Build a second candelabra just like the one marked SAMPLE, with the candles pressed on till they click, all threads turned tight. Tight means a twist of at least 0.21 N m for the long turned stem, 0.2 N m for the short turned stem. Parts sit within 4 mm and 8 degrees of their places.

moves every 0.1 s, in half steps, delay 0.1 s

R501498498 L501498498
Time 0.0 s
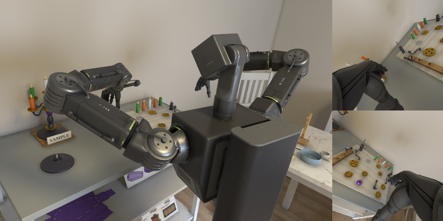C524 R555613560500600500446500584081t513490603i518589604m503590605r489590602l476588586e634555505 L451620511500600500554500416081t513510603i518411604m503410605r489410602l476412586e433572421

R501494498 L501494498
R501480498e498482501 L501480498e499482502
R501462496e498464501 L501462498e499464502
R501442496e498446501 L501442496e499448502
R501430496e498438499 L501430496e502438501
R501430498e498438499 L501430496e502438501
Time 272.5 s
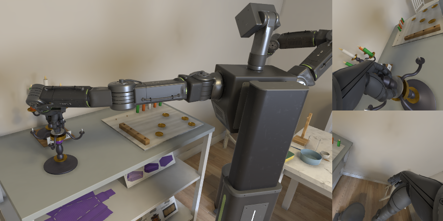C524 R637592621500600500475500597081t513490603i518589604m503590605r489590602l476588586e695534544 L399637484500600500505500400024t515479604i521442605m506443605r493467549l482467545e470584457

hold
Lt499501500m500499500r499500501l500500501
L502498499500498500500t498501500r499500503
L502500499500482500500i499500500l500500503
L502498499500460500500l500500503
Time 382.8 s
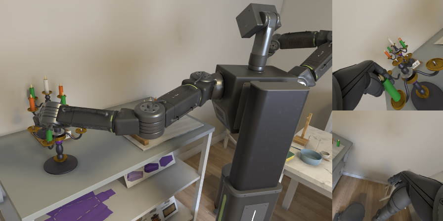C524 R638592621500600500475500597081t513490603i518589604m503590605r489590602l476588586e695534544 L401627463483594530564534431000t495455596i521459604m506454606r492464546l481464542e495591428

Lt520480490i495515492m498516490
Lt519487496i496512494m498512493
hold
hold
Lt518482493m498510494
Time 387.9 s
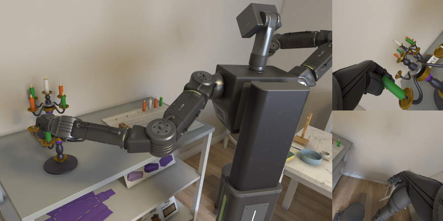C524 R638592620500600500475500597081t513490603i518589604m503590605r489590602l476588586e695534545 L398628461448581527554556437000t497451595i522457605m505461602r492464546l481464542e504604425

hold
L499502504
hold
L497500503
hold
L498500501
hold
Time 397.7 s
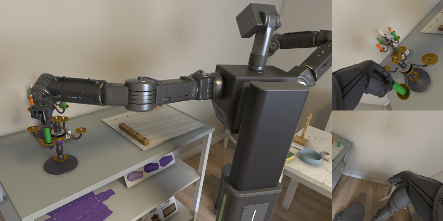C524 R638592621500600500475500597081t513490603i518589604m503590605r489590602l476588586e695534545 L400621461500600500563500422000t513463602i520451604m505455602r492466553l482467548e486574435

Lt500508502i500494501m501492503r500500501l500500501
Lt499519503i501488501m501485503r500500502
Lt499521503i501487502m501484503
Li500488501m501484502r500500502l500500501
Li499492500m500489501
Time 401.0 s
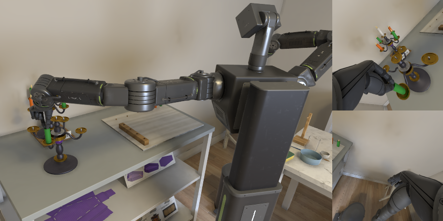C524 R638592621500600500475500597081t513490603i518589604m503590605r489590602l476588586e695534545 L400621461500600500563500422000t512466604i520458605m505455605r492466549l482466544e486574435

hold
L501506498r499499499l500499499
L501510498
L502516501
L502520501
L500524500r500499499
L499528498
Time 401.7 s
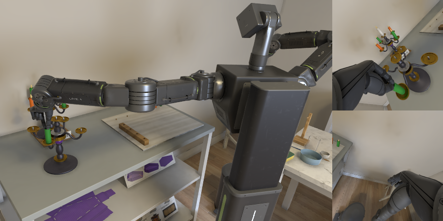C524 R638592621500600500475500597081t513490603i518589604m503590605r489590602l476588586e695534545 L400622461500600500563500422000t512467604i520458605m505455605r491466548l482465543e486574435

hold
hold
hold
hold
hold
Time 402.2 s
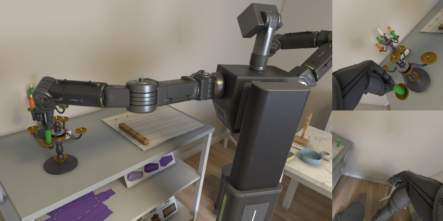C524 R639592621500600500475500597081t513490603i518589604m503590605r489590602l476588586e695534545 L401623461499600500563501422000t512467605i520459605m504456604r492465547l482465543e486575435

L493524496
L493526496
L491528495
L489530495
hold
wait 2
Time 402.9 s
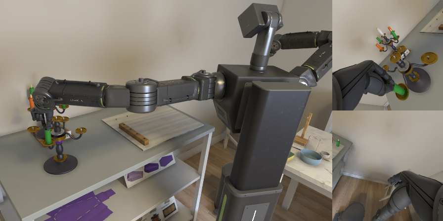C524 R639592621500600500475500597081t513490603i518589604m503590605r489590602l476588586e695534545 L400623461499600501563501422000t512468605i519459605m504456604r492465547l482465543e485576436

hold
L489534493
L489538493
L489540493
hold
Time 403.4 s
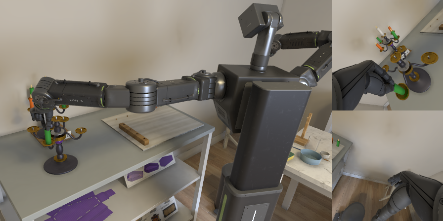C524 R639592621500600500475500597081t513490603i518589604m503590605r489590602l476588586e695534545 L400623461499600501563501422000t512469605i519460604m504456604r492465547l482465543e485576436

hold
hold
L491530495
L493522496
L495514497
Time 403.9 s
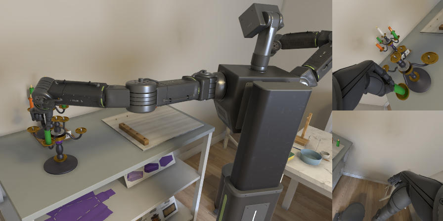C524 R640593621499600500475500597081t513490603i518589604m503590605r489590602l476588586e695534545 L400623461499600501563501422000t512469605i519460604m504457604r492465547l482465543e484576436

L498506499
L500498500
L500490500
L502490501
hold
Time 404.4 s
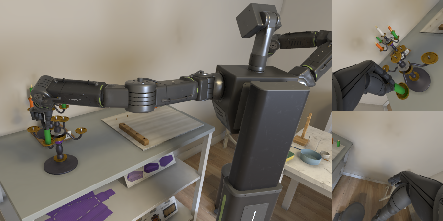C524 R638592621500600500475500597081t513490603i518589604m503590605r489590602l476588586e695534544 L400622461500600500563500422000t513468605i520459605m505456605r492465547l482465543e486575435

hold
hold
L500494500
L500490500
hold
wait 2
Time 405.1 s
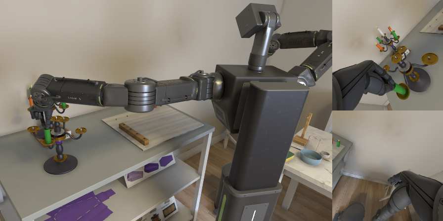C524 R638592621500600500475500597081t513490603i518589604m503590605r489590602l476588586e695534544 L400621461500600500563500422000t513467605i520458605m505457605r492465547l482465543e486574435

hold
L502496501
L504498501
L506500500
hold
L506502500
L506502502
L506502502
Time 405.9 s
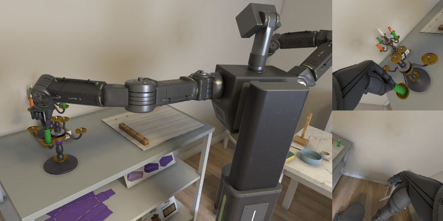C524 R638592621500600500475500597081t513490603i518589604m503590605r489590602l476588586e695534544 L400621461500600500563500422000t513466604i520458605m504456605r492465547l482465543e486574434

hold
hold
L508500502
hold
L508500502
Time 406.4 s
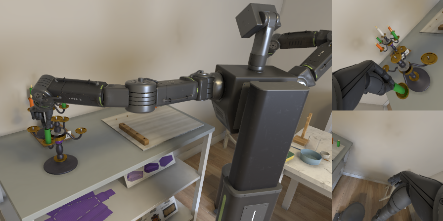C524 R638592620500600500475500597081t513490603i518589604m503590605r489590602l476588586e695534545 L400621460500600500563500422000t513465604i519459605m504456605r492465547l482465543e487574434

L508500502
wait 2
L505504503
L505508503
L505512503
L505514503
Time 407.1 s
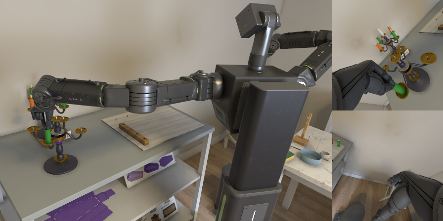C524 R638592620500600500475500597081t513490603i518589604m503590605r489590602l476588586e695534544 L401622460500600500563500422000t512465604i519459605m504456605r492465547l482465543e487574434

L505518503
L505518503
L505512503
L505506503
L505500505
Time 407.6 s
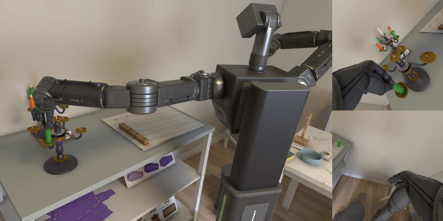C524 R638592620500600500475500597081t513490603i518589604m503590605r489590602l476588586e695534545 L401622460499600500563501422000t512464604i519460605m504458603r492465547l482465543e487575433

L505496505
hold
hold
hold
L501496504r500499500
L495496505t502498499i500498500m501498500r500500501l500500501
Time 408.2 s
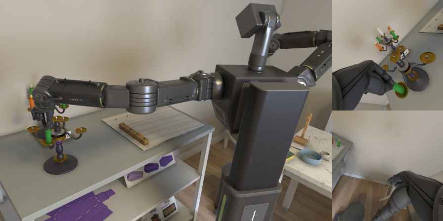C524 R638592620500600500475500597081t513490603i518589604m503590605r489590602l476588586e695534544 L401622460500600500563500422000t512464604i519459605m504458604r492465547l482465543e487574433

Lt501509500i501489501m501489501r500501503l500501502
L493496502t501515501i501480502m501484502r500501505l501502506
L485496494t501515501i501482501m501483502r500501504l500501504
L473500484i500482500m501484502l500501502
L463514477i500484500m501487502r500500502l500500501
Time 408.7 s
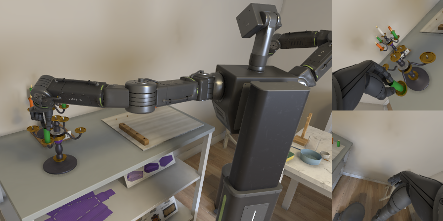C524 R638592620500600500475500597081t513490603i518589604m503590605r489590602l476588586e695534545 L400621459500600500563500422016t513477605i520450605m505448604r492466552l482466548e486575434

L461530477500502500500i499487500m501489501l500500501
L472550480i500498500m500498500r500500502
L487564486i500504501m500504500l500500501
L498568493i500506501r500500501e493528511
L502564494m500504500r500500501
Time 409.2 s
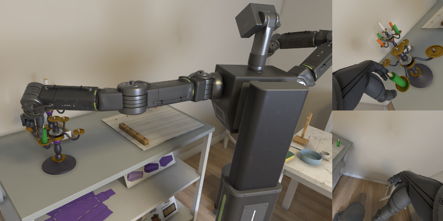C524 R638592621500600500475500597081t513490603i518589604m503590605r489590602l476588586e695534544 L394628456500600500562500422033t513481605i520436605m505436605r492466554l482466549e480580441

L502548499
L502532501
L504516501
L509510498
L509510498
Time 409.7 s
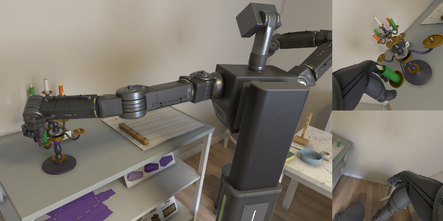C524 R638592621500600500475500597081t513490603i518589604m503590605r489590602l476588586e695534545 L394636455500600500562501422028t513481605i519441605m505440605r492466555l482467549e479584442

L509506498i501499500
L509504498
L511504499i501498500
hold
hold
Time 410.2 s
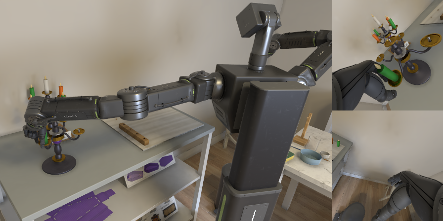C524 R638592621500600500475500597081t513490603i518589604m503590605r489590602l476588586e695534545 L395637455499600500562501422028t513481605i520441605m505440605r492466555l482467549e480584440

hold
Li501499501
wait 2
L506502502m501502501
L506500502
L506498500
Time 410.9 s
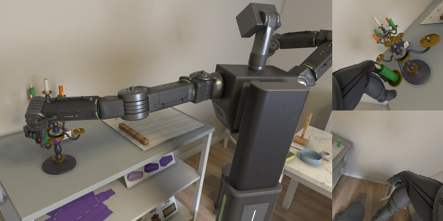C524 R638592621500600500475500597081t513490603i518589604m503590605r489590602l476588586e695534545 L395637455499600500563501422028t513481605i520441605m505440605r492466555l482467549e481584440

L506498500m501501500
L506498500
L506496502i501497501
Li500497500
L506496502
